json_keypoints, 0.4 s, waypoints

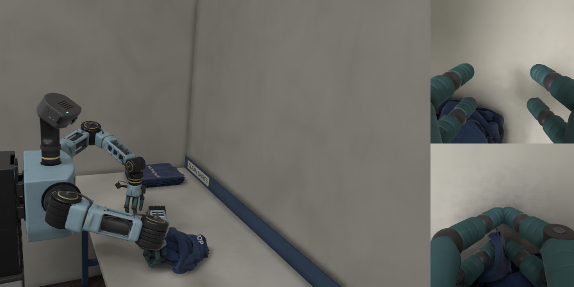R 432 -53 826, 0 0 -100, -51 86 0, 0, tips 19 -4 131, 19 5 132, -19 8 132, -19 -9 132. L 405 189 951, 0 0 -100, 56 83 0, 50, tips 19 33 131, 19 -33 131, -19 -33 131, -19 33 131. Base. Camera -16 -1368 1750, 44 85 -27, 90 -44 9
{"right": {"points": [431.3, -52.5, 946.0, 436.9, -61.4, 826.1, 426.6, -44.3, 826.0], "thumb": [18.6, -3.7, 131.1], "index": [18.6, 5.5, 132.1], "middle": [-18.6, 7.8, 132.1], "ring": [-18.6, -8.9, 132.3]}, "left": {"points": [405.2, 189.3, 1070.6, 425.0, 218.2, 950.7, 385.7, 160.6, 950.6], "thumb": [18.6, 32.8, 131.0], "index": [18.6, -33.2, 131.2], "middle": [-18.6, -33.5, 131.3], "ring": [-18.6, 33.2, 131.2]}, "base": [0.0, 0.0, 0.000]}

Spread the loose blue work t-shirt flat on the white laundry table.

{"right": {"points": [430.8, -63.7, 966.0, 437.0, -72.6, 846.1, 426.8, -55.4, 846.0], "thumb": [18.6, 22.8, 113.8], "index": [18.6, -33.2, 101.2], "middle": [-18.6, -31.2, 102.2], "ring": [-18.6, 31.6, 102.4]}, "left": {"points": [405.0, 189.6, 1070.4, 424.9, 218.6, 950.5, 385.5, 160.9, 950.4], "thumb": [18.6, 33.2, 130.9], "index": [18.6, -32.7, 131.2], "middle": [-18.6, -33.2, 130.7], "ring": [-18.6, 32.8, 131.2]}, "base": [0.3, -0.4, 0.000]}
